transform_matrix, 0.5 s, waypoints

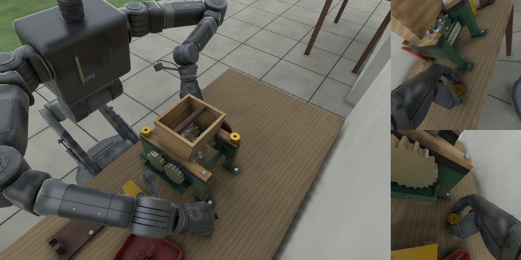R 653 -153 801, 0 0 -100, 50 87 0, 38, tips 15 20 124, 24 73 126, 7 74 125, -10 40 66, -21 40 59. L 372 148 801, 0 0 -100, -77 64 0, 38, tips 16 -20 124, 23 -74 125, 6 -73 125, -10 -40 66, -22 -39 59. Base. Camera 781 -344 1455, -39 53 -76, 78 62 3
right matrix: -0.867 0.498 -0.001 0.653 0.498 0.867 0.001 -0.153 0.001 0.001 -1.000 0.801; gripper: 0.038; thumb: 0.015 0.020 0.124; index: 0.024 0.073 0.126; middle: 0.007 0.074 0.125; ring: -0.010 0.040 0.066; little: -0.021 0.040 0.059
left matrix: -0.643 -0.766 0.001 0.372 -0.766 0.643 0.000 0.148 0.000 -0.001 -1.000 0.801; gripper: 0.038; thumb: 0.016 -0.020 0.124; index: 0.023 -0.074 0.125; middle: 0.006 -0.073 0.125; ring: -0.010 -0.040 0.066; little: -0.022 -0.039 0.059
base: 0.000 0.000 0.000

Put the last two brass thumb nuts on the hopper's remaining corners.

right matrix: -0.867 0.498 0.000 0.653 0.498 0.867 0.001 -0.154 0.001 0.001 -1.000 0.796; gripper: 0.031; thumb: 0.015 0.025 0.124; index: 0.024 0.066 0.126; middle: 0.007 0.068 0.125
left matrix: -0.643 -0.766 0.001 0.372 -0.766 0.643 -0.001 0.148 0.000 -0.001 -1.000 0.796; gripper: 0.032; thumb: 0.015 -0.025 0.124; index: 0.023 -0.069 0.125; middle: 0.006 -0.067 0.125; little: -0.022 -0.039 0.060
